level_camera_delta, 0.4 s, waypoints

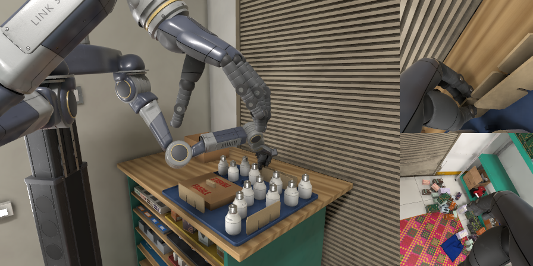R 21 75 361, 0 100 0, 98 0 -21, 96, tips 15 -12 123, 21 106 124, 4 106 125, -13 107 122, -28 104 102. L 257 456 1106, -16 94 30, -80 6 -60, 0, tips 15 -40 124, 24 -54 125, 6 -54 125, -10 -40 64, -21 -39 58. Base. Camera 510, -1 25 97, 100 4 0

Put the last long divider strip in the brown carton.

R500500501500500500500 L500479500t502483494i499507497m499508496r500500496l501499496 B500500500
